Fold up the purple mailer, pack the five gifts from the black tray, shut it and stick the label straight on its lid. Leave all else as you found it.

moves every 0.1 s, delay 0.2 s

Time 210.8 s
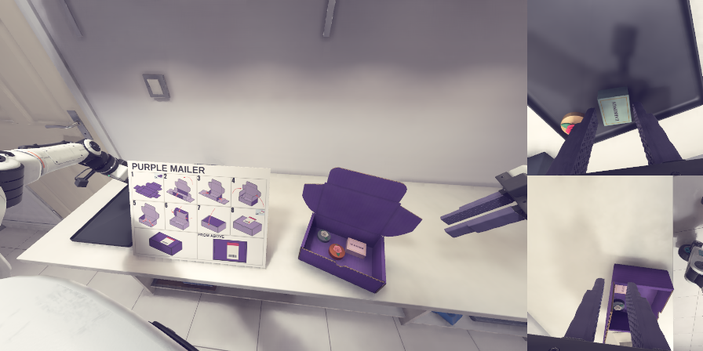C538 R614595318460590519456499410030e621548234 L372635392515593534409500540049e388547303 E526538

L500500500
L499500500500500500478
hold
hold
hold
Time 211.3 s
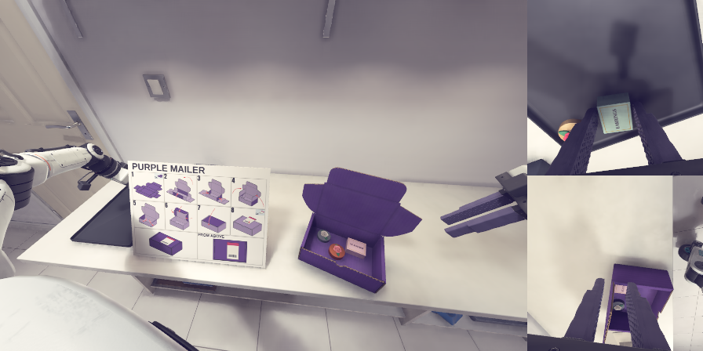C538 R614595318460590519456499410030e621548234 L372637392515593534408500540049e389549304 E526538

hold
hold
L501496500
L501478500e493484496
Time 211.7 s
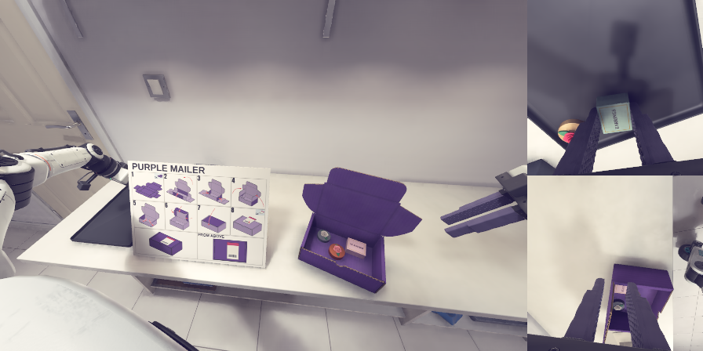C538 R614595318460590519456499410030e621548234 L372637392515593534408500540039e389549304 E526538

L500463500e489479490
L499472499
L499491499
hold
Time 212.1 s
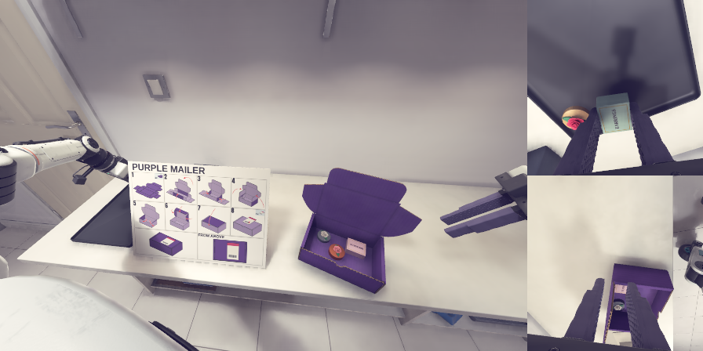C538 R614595318460590519456499410030e621548234 L372629393515593535408500540039e386543302 E526538

hold
L502481490499500500500
L505464478498500501500
L507469460497500501500
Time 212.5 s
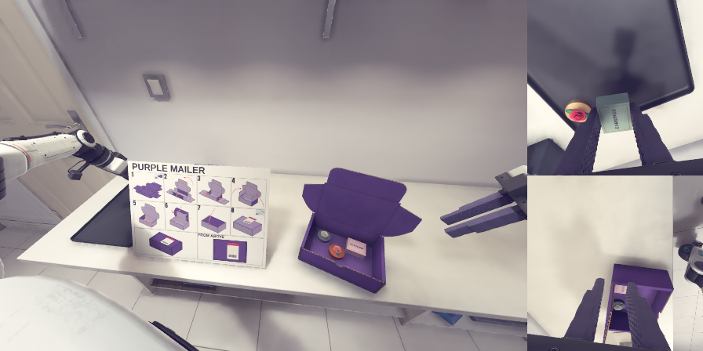C538 R614595318460590519456499410030e621548234 L372626392515593534408500540039e386543301 E526538

L510482447495500501500
L511488441494500502500
L511488439494501502500
L512488438494501501500
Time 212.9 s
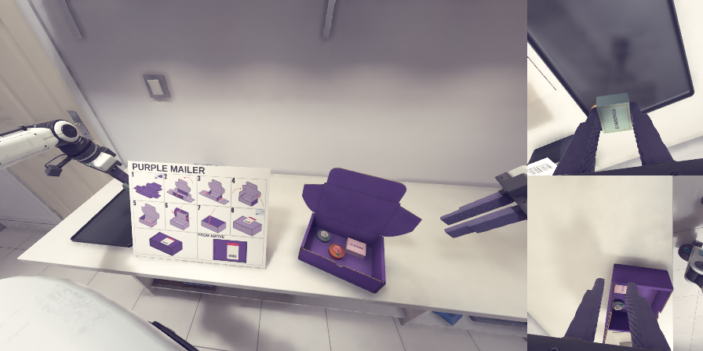C538 R614595318460590519456499410030e621548235 L375614376513594531408499540039e373543281 E526538

L512488437493501501500e493511456
L511489437493501502500
L512489439493500502500
L521488447493500501500
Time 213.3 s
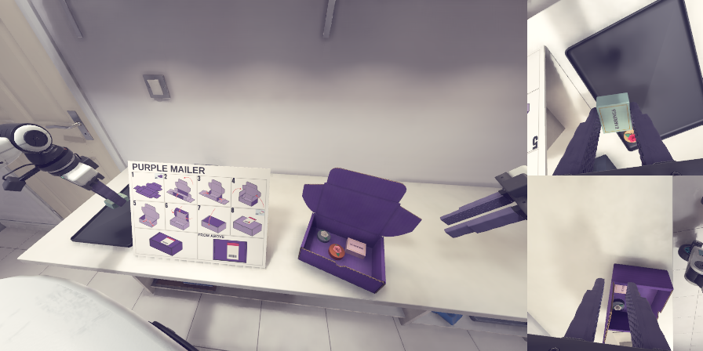C538 R614595318460590519456499410030e621548235 L380608349509597524409499540039e368549259 E526538

L532487458493501501500e500498484
L545486473492501502500e499497508
L556485485492501502500e498493528
L561485491493501502500e500489542
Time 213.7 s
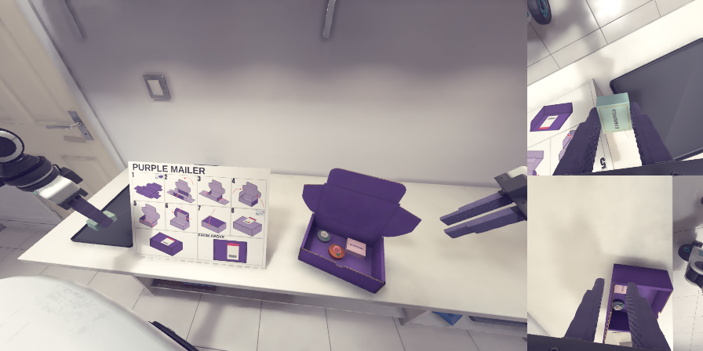C538 R614595318460590519456499410030e621548235 L390602327506599516409499540039e367550244 E526538

L562485491493501502500e502488549
L562484490493501501500e508486556
L562485490493501501500e515486561
L562485491494501501500
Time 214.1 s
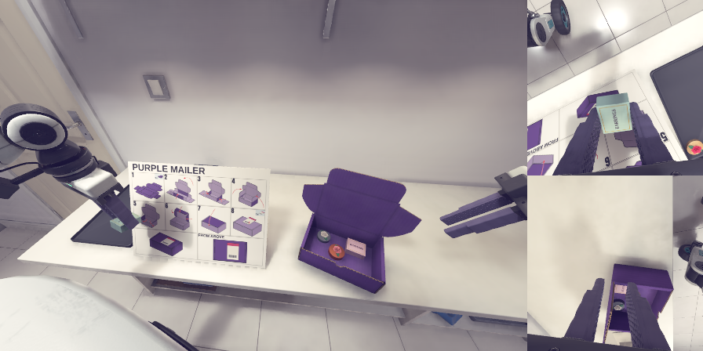C538 R614595318460590519456499410030e621548235 L415595322501600507409498541039e368546261 E526538

L563486491494501501500
L564492491497501500500
L564498491501500498500
L564502490504500496500
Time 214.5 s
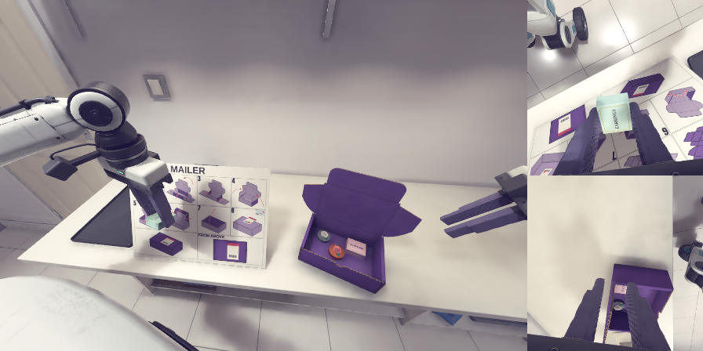C538 R614595318460590519456499410030e621548234 L442589318498600499409499542039e377539289 E526538

L564504490505501496500
L565505491505501496500e551486539
L565505491505501496500
L565504491505501496500
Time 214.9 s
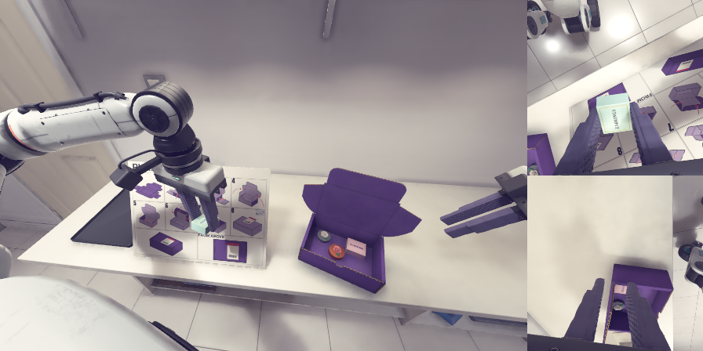C538 R614595318460590519456499410030e621548234 L470589315501600505409499542039e395533310 E526538

L564506492505501496500
L558514505506501495500
L550522520507501495500
L545528530507501495500e531513507
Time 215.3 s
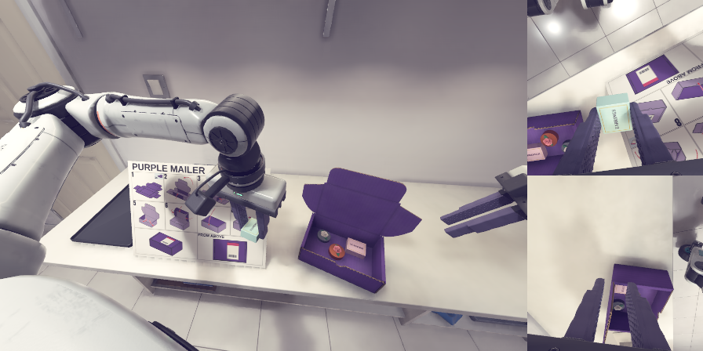C538 R614595318460590519456499410030e621548234 L498590312505599514410499543039e423528324 E526538

L543531536508501495500e530513504
L543532537508500495500e529515503
L543531535508500495500
L545524517506501496500
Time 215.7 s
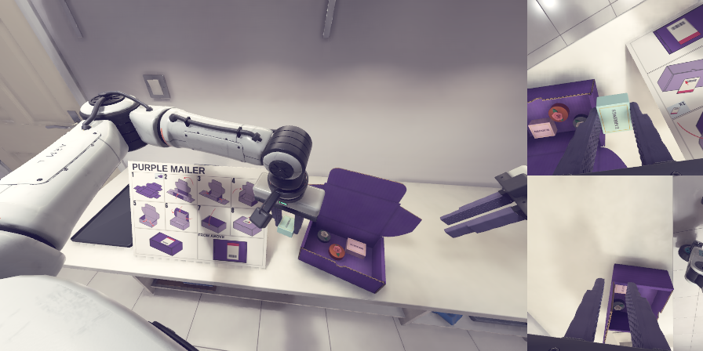C538 R614595318461590519456499410030e621548234 L519601324511596525410499544039e439532327 E526538

L549518494503501498500
L553512478
L555509469e558506486
L555508466e558504480
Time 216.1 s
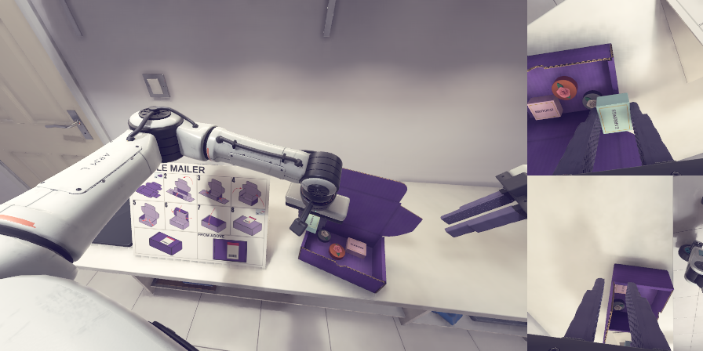C538 R614594318461590519456499410030e621548234 L538611332516593533410500544039e456538327 E526538

L553510465
L542519472500501499500
L527529482
L513538490
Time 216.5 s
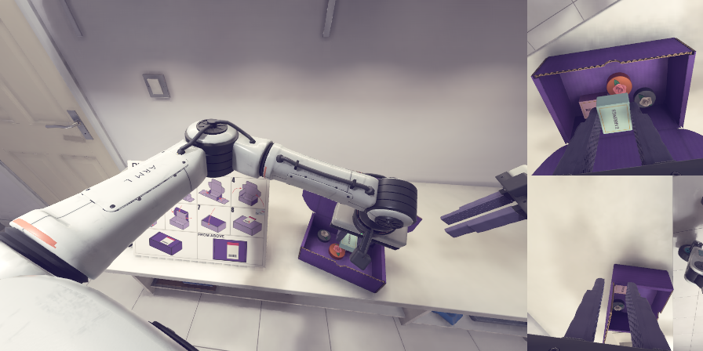C538 R614595318460590519456499410030e621548235 L562615319515593534410499543039e481541319 E526538

L504542496
L501536498e503517495
L500526498499500500515
L500514499500500500508
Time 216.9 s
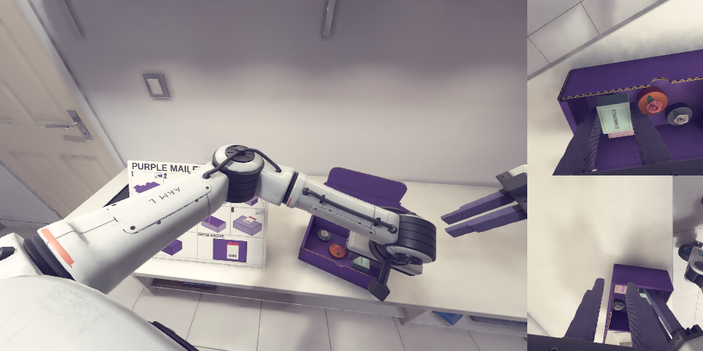C538 R614594318460590519456499410030e621548235 L569630314516593534410500544039e489551313 E526538

hold
hold
hold
hold
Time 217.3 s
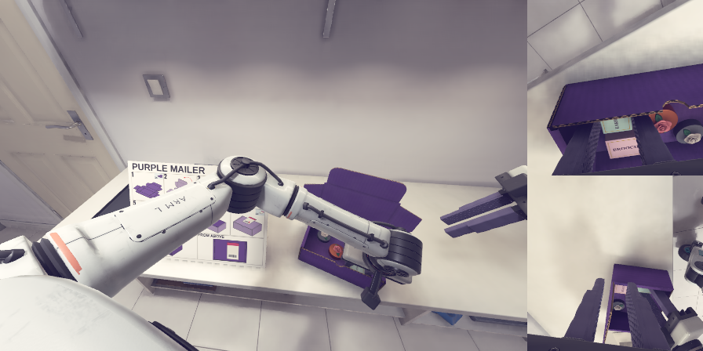C538 R614595318460590519456499410030e621548234 L570637314516593534410500544047e489554312 E526538

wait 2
L500484500
L500466500
L497453502e494473508
L491450506500500500507e488470511
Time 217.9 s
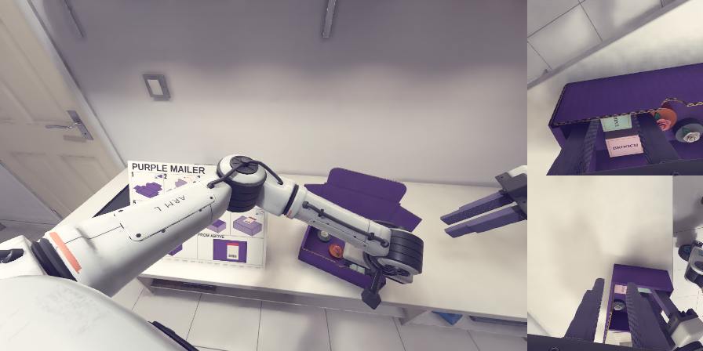C538 R614595318460590519456499410030e621548234 L570634314517593534410500544047e489553312 E526538

L473465517e471478519
L454485528e454488525
L445494534
L444495534
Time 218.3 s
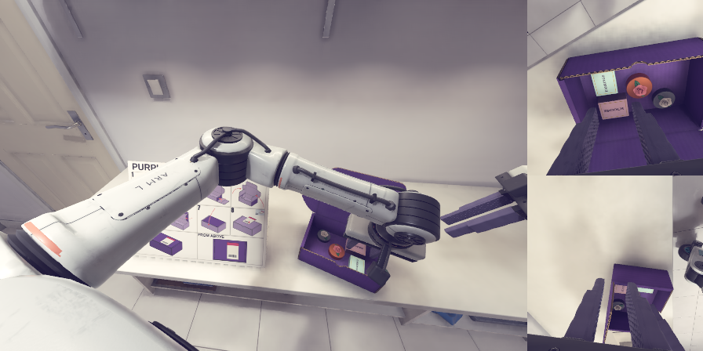C538 R614595318460590519456499410030e621548235 L564615317517592534410500544047e482542318 E526538

L445494532499500501500
L446493525498500502500e445491508
L451489498494502504500
L456483469490503506500
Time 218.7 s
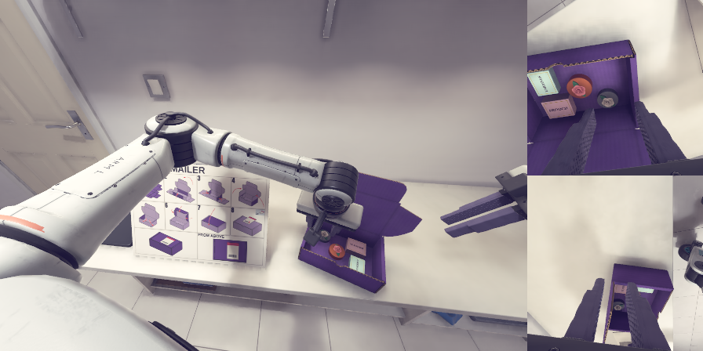C538 R614595318460590519456499410030e621548234 L540612332517593534410501544054e455540327 E526538

L458480456489504508500
L458481454488505508500e478487497
L457481454487505508500
L456482458488505508500
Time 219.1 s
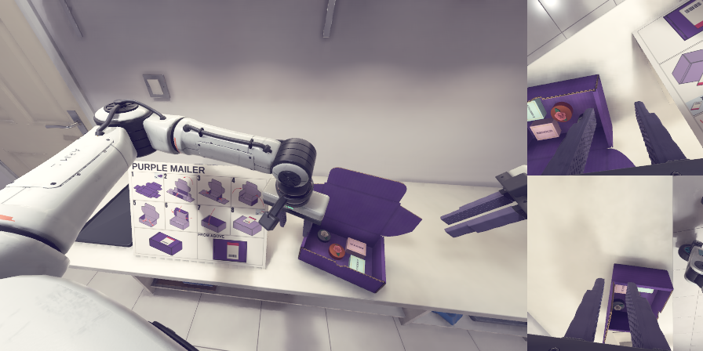C538 R614595318460590519456499410030e621548235 L519605323512597522413500549054e439535327 E526538

L449490479491506506500
L440497502495507504500
L436500512497508503500
L436501513497508503500
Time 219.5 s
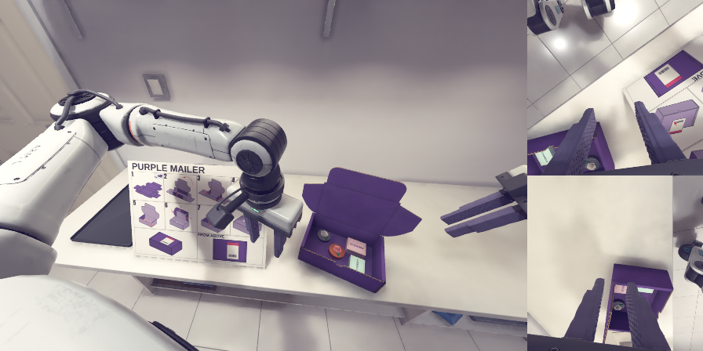C538 R614595318460590519456499410030e621548235 L499597307504600506417500556054e424531325 E526538

L436501513497508503500e440507460
L436501514498509503500e446507455
L435501514498509503500e452509451
L435502514498508503500
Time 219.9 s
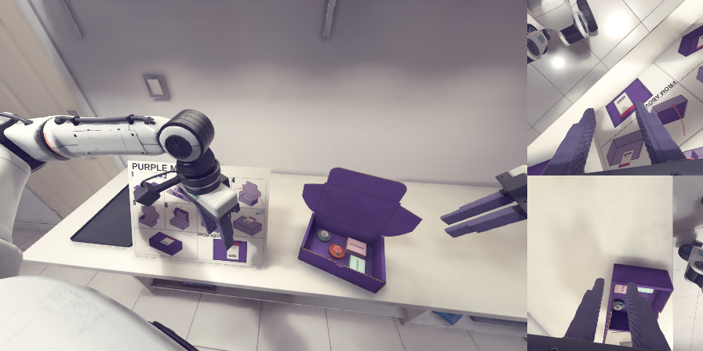C538 R614595318460590519456499410030e621548234 L471598312502600501425500566054e395535310 E526538

L435502511499508502500
L435503509500507500500
L435504508501507499500
L435504508502507499500e484509445
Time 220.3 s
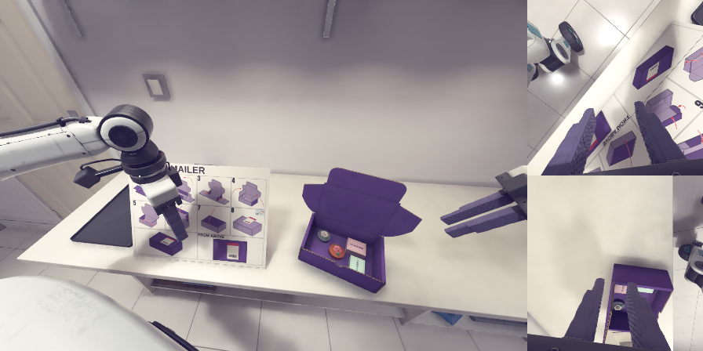C538 R614595318460590519456499410030e621548234 L442598318500600499434501575054e375540286 E526538

L435503508502507500500e489511451
L434503508502508500500e495509461
L434504507501508499500e497505467
L437505509501507499500e499502479
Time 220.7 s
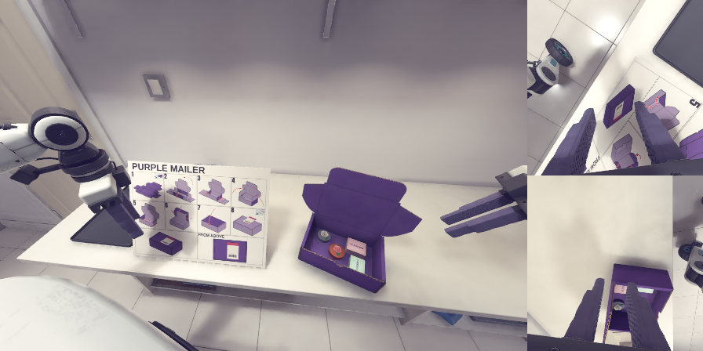C538 R614595318460590519456499410030e621548235 L414599321503600501443501582054e367544261 E526538

L450507522502506500500e500502499
L466510536502505500500
L482514551501504499500
L492517560501503499500
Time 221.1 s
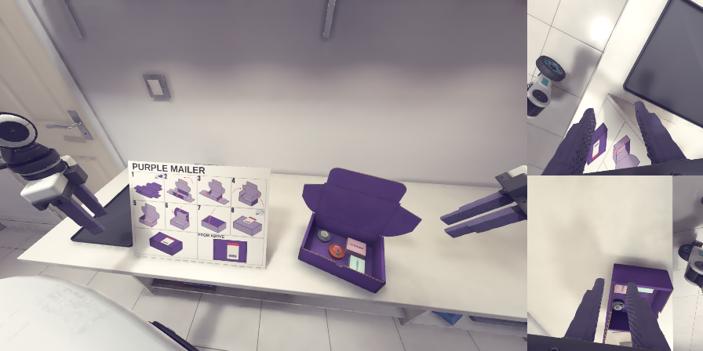C538 R614595318460590519456499410030e621548235 L389601327507600503452501588054e367546253 E526538

L497517564502503499500
L498517564502503499500
L498517562502503499500
L498517559502503500500
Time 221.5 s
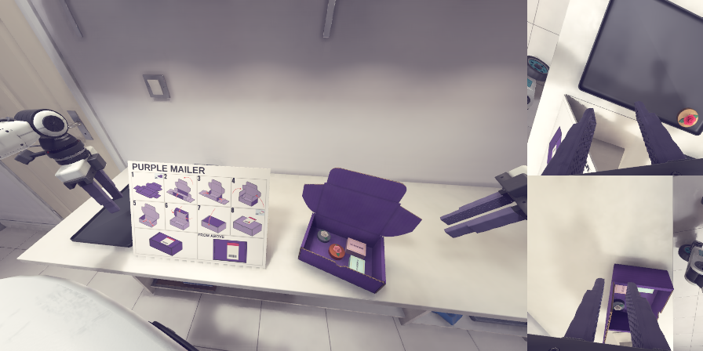C538 R614595318460590519456499410030e621548234 L384608351510599503457502590054e370542274 E526538

L498525549502503500500
L498535537502502500500
L498528522
L499512509
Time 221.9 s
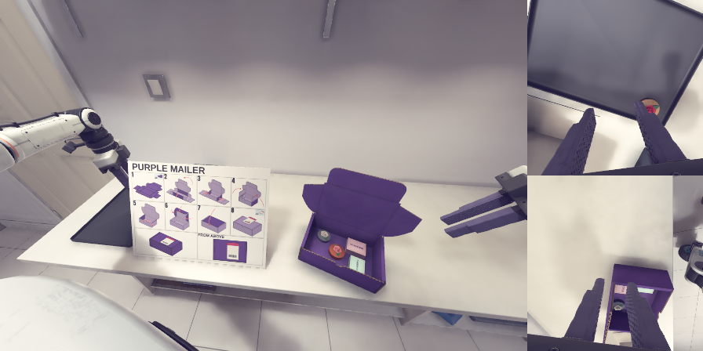C538 R614595318460590519456499410030e621548234 L383616375513599504462502593054e384541299 E526538

hold
L499500500501500501500
hold
hold
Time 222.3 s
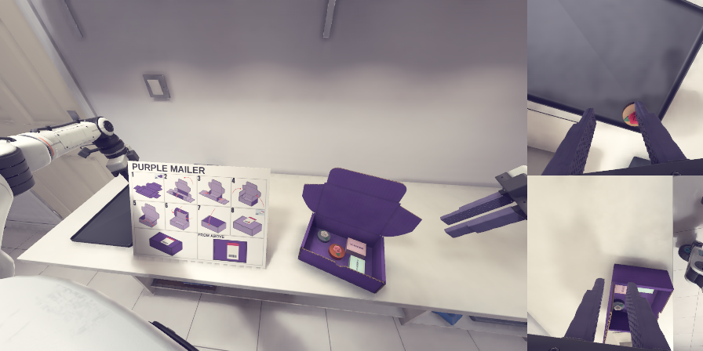C538 R614595318460590519456499410030e621548235 L383623381513599505463501593054e390543306 E526538

hold
B507500500
B519500500
B529500500
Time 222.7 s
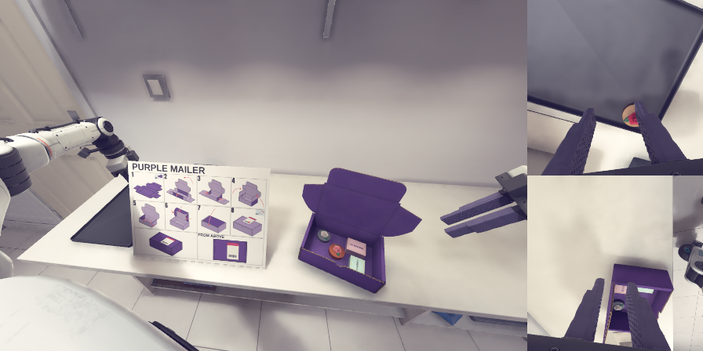C538 R614595318460590519456499410030e621548234 L383623381513599505463500593054e390543305 E526538

B529500500
B517500500
hold
hold
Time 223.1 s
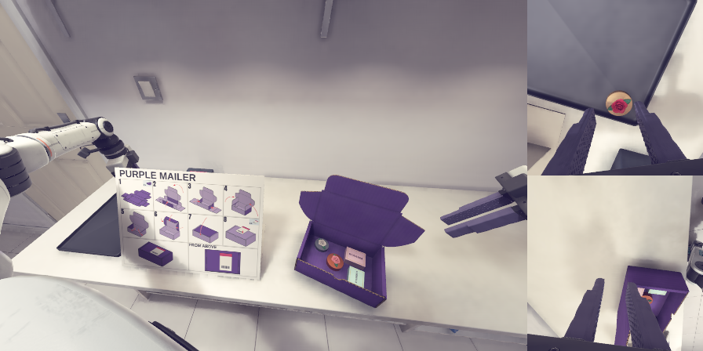C538 R614595318460590519456499410030e621548234 L383623381513599505463500593054e389543305 E526538

hold
hold
hold
hold
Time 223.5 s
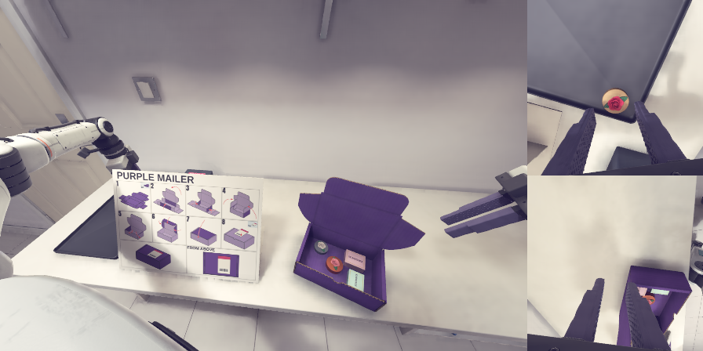C538 R614595318460590519456499410030e621548235 L383623381513599505463500593054e390543305 E526538

hold
hold
L500518500500503499500
L501535501501505498500
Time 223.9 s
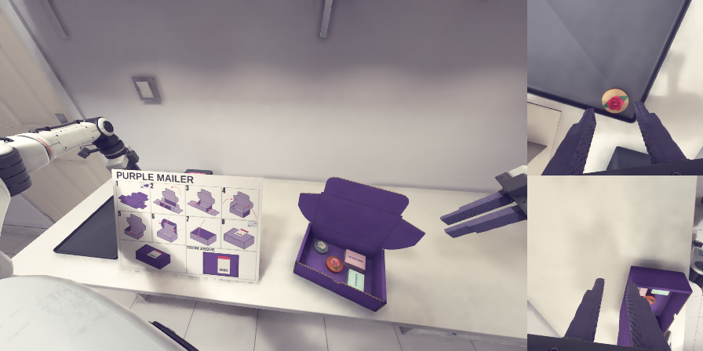C538 R614595318460590519456499410030e621548234 L383623381513599505463500593054e390543305 E526538

L501535501
L500525500500501500500
L500513500500501500500
hold
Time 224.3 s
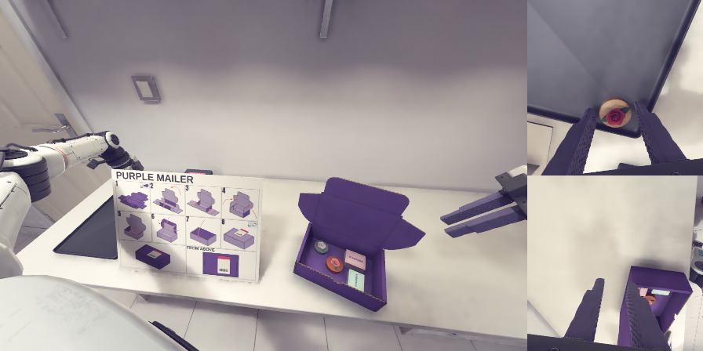C538 R614595318460590519456499410030e621548234 L383636381515599505467500594054e393548308 E526538

hold
L500499500500500500479
hold
L500500500
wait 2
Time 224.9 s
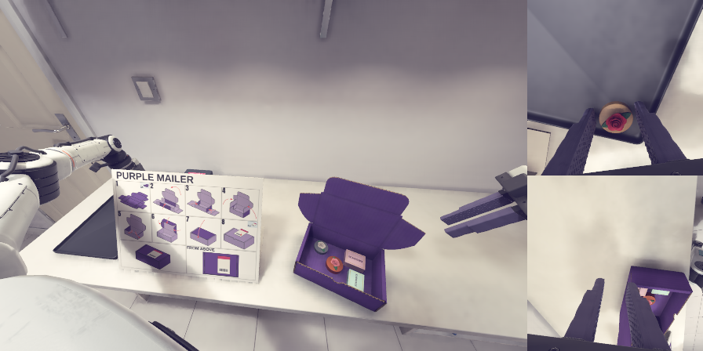C538 R614595318460590519456499410030e621548234 L383638381515599505468500595054e395550309 E526538

hold
L500497500
L500478500
L500462500
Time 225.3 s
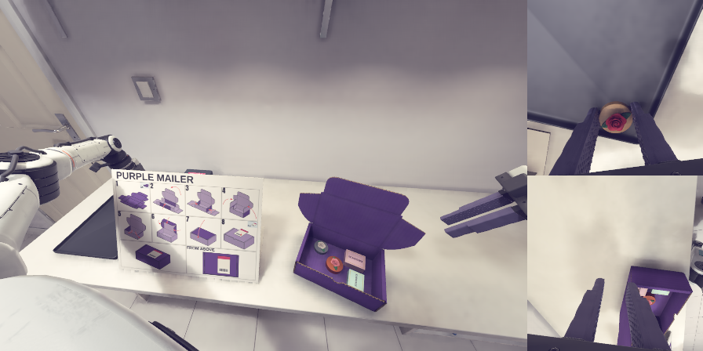C538 R614595318460590519456499410030e621548234 L383638381515599505468500595043e395550309 E526538

L499472499
L500491499
hold
hold
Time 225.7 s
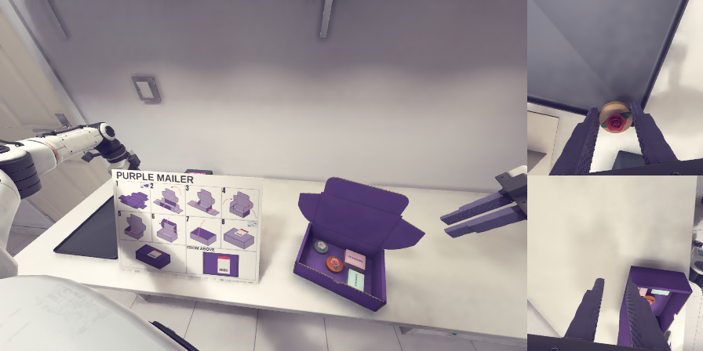C538 R614595318460590519456499410030e621548235 L383627381515599505468500595043e391545307 E526538

L500500500 B499500500
B491500500
B479500500
B472500500
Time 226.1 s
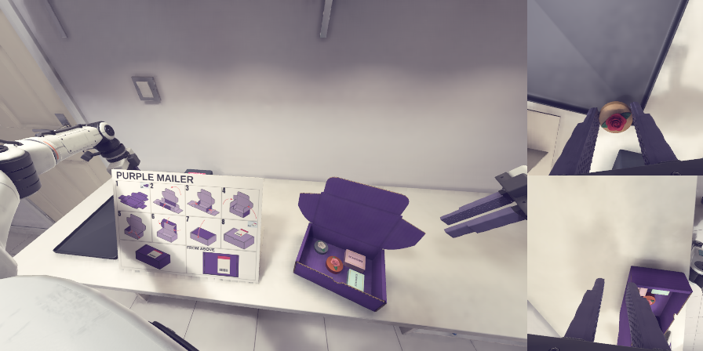C538 R614595318460590519456499410030e621548234 L383627381515599505468500595043e391545307 E526538

B476500500
hold
hold
hold
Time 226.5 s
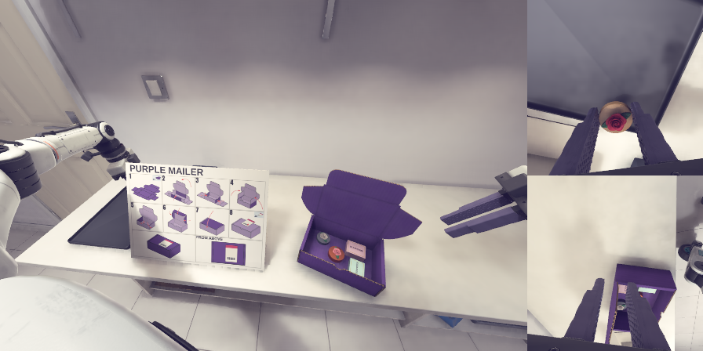C538 R614595319460590519456499410030e621548235 L383627382515599505468500595043e392546307 E526538

hold
hold
hold
hold
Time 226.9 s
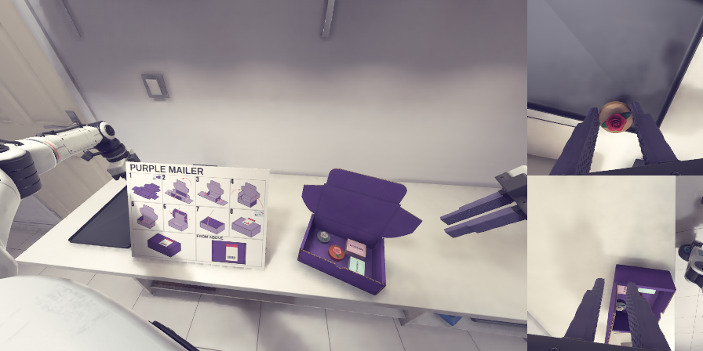C538 R614595318460590519456499410030e621548234 L383627381515599505468500595043e391545307 E526538

hold
L500480489
L501463477500499501500
L501468463499498502500
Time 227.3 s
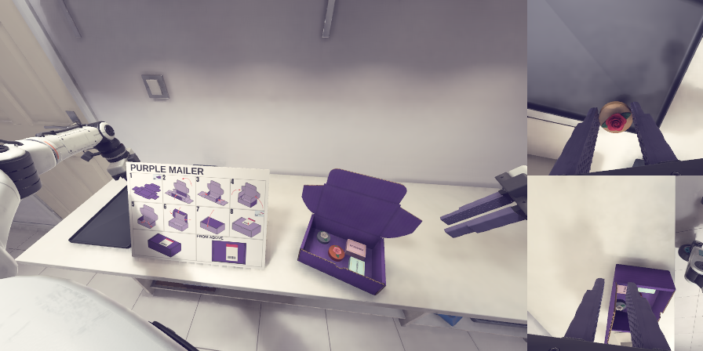C538 R614595318460590519456499410030e621548234 L383627381515599505468500595043e391545307 E526538

L502481454498498502500
L503487448498498502500
L503486441498497502500
L503484437498497502500e481501444
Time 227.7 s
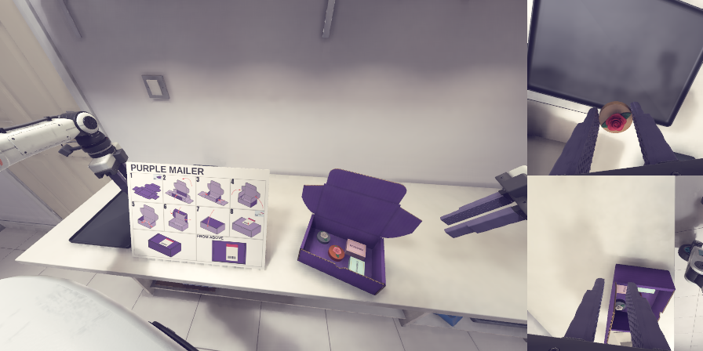C538 R614595318460590519456499410030e621548235 L384614367511599505465499594043e377541288 E526538

L503484436497498502500e486503445
L509485441497497502500e492504454
L519485450497496502500
L534484463497496502500
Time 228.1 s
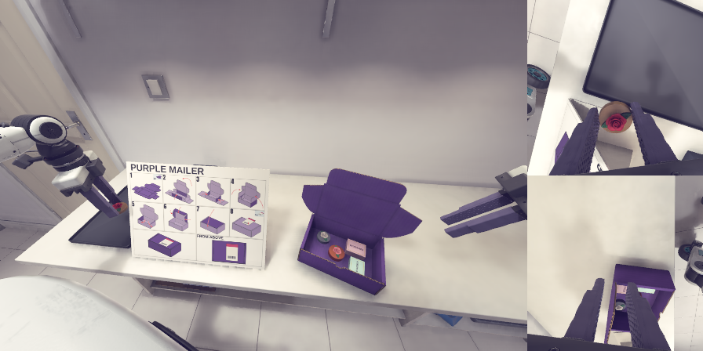C538 R614595318460590519456499410030e621548235 L385607340506600504462498592043e368541263 E526538

L549484476497495502500
L558484484496494502500
L561484487497495502500e505500535
L562484487497495502500e507502545
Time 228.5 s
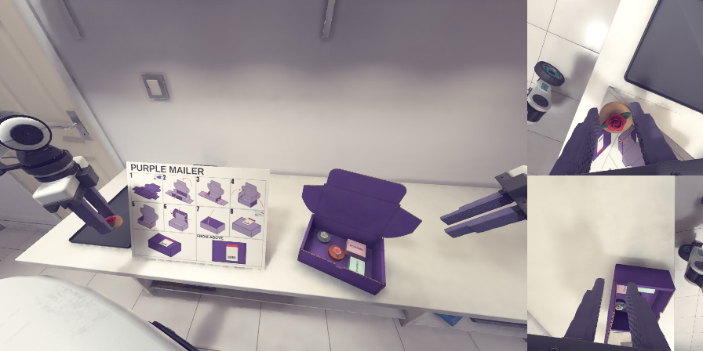C538 R614595318460590519456499410030e621548235 L399600323502600503455498589043e367541254 E526538

L562484487497494501500
L562484487497494501500
L562484486497494502500
L562489488498494501500
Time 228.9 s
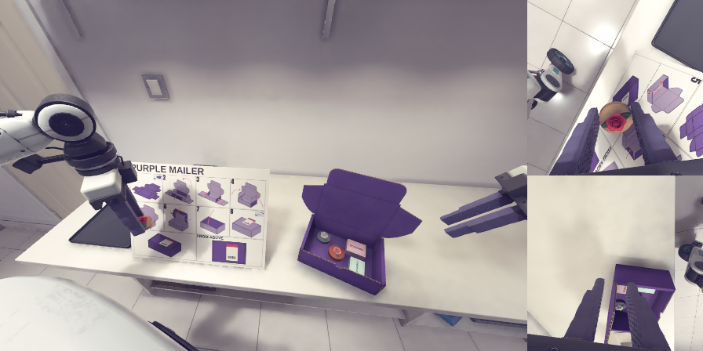C538 R614595318460590519456499410030e621548235 L426593318498600500448499585043e370540272 E526538

L564498491500494498500
L565505493501494497500
L565508493501494496500e549495546
L566508494501494496500e553493541
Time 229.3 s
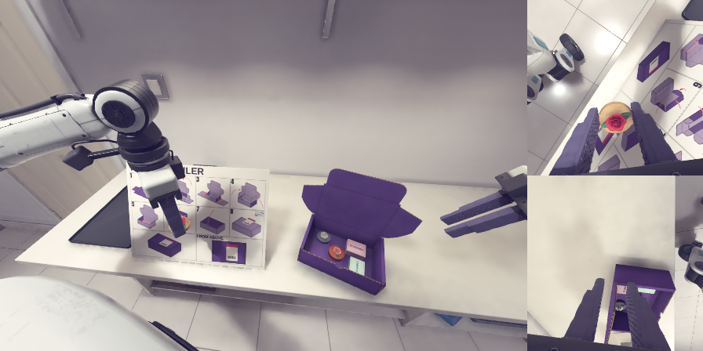C538 R614595318460590519456499410030e621548234 L453588313496600499440499580043e384538299 E526538

L566507494502494496500e559498537
L566507494502493496500e560500531
L566508494502493496500e563499524
L561512504502494496500e556502516
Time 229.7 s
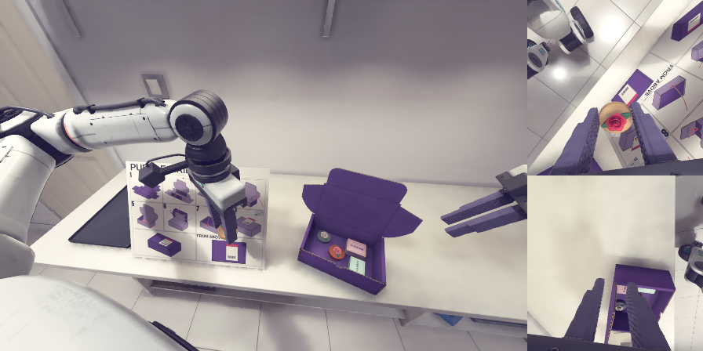C538 R614595318460590519456499410030e621548234 L482591311500600502432499574043e408536319 E526538

L554520521502496496500e543507509
L547525534503496496500
L545527539504496495500
L545527540504496495500
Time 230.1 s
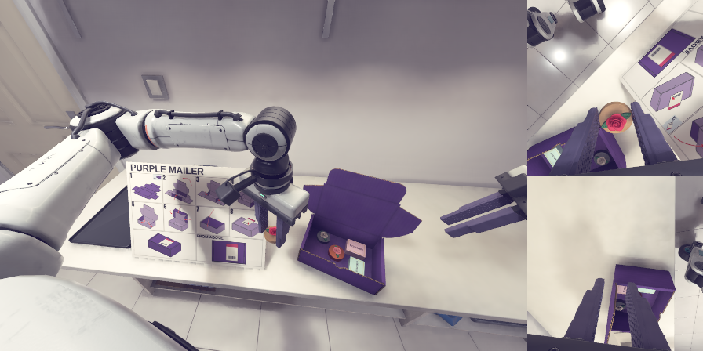C538 R614595318460590519456499410030e621548235 L508597314503600505426499567043e432536327 E526538

L544528541504497496500
L543526522503498497500
L543522487502499498500
L538522468502499499500e539510493
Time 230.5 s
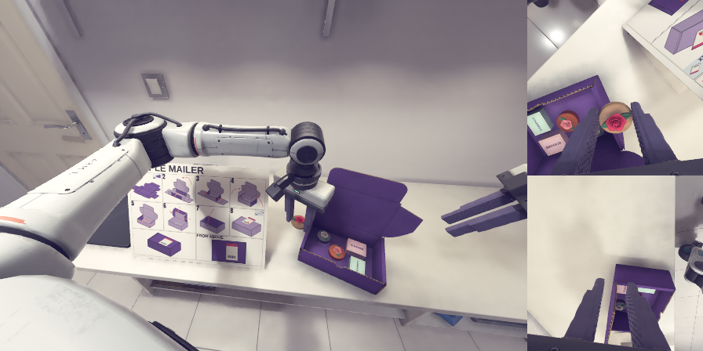C538 R614594318460590519456499410030e621548235 L527608331508599510422500563043e446542328 E526538

L527529471e528512493
L516538483e516518494
L506543493e507522495
L501539499e502520496
